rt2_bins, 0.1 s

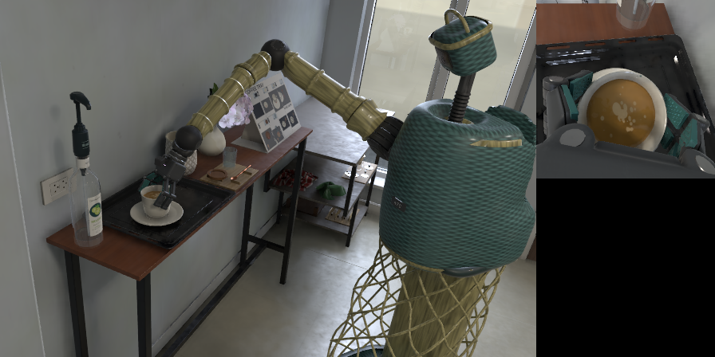R 846 -444 1075, 56 11 -82, 18 -98 -1, 99. Base. Camera 1236 905 1878, -47 -76 -45, -87 47 10

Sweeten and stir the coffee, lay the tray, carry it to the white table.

0 128 128 126 128 128 128 52 128 128 128
